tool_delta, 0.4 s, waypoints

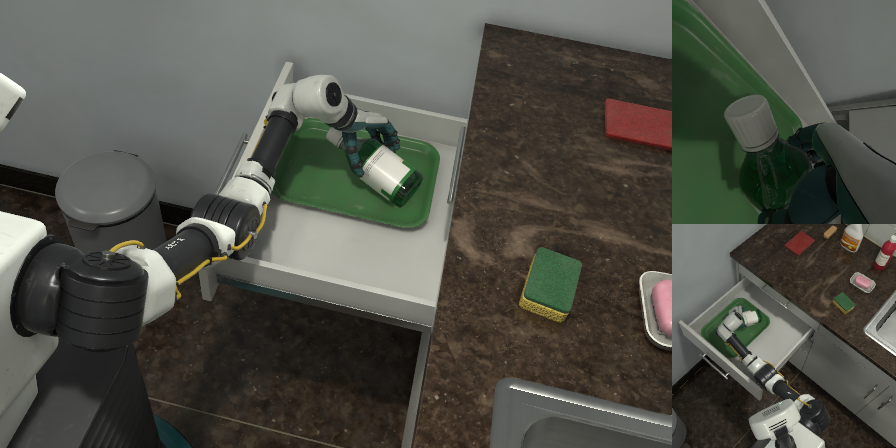R 143 1016 1004, 36 87 -34, 57 9 82, 71, tips 16 5 124, 21 92 125, 4 90 125, -13 86 122, -28 87 109. Camera 1710, 5 77 63, 100 -7 0

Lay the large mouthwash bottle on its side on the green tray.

R524516505504486474485t500542492i499472498m500486498r500495500
